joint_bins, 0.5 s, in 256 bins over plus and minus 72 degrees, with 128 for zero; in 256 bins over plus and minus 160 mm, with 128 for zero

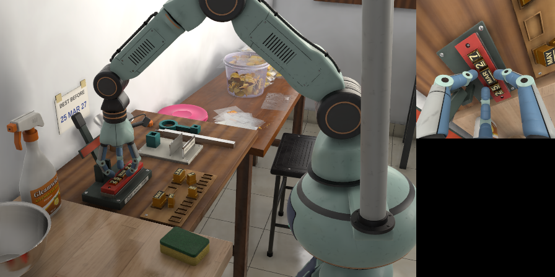R joints -1 35 92 -1 46 -106, 528 13 65, -1 0 -100, -31 95 0, 34, tips 0 -25 147, 22 13 147, -22 12 147. Torso joints 285. Base. Camera 105 1131 764, 15 -88 -46, -99 -17 0

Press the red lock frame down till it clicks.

128 131 128 128 126 128 63 128 128 128 128 128 128 128 128 128 128 128 128 128
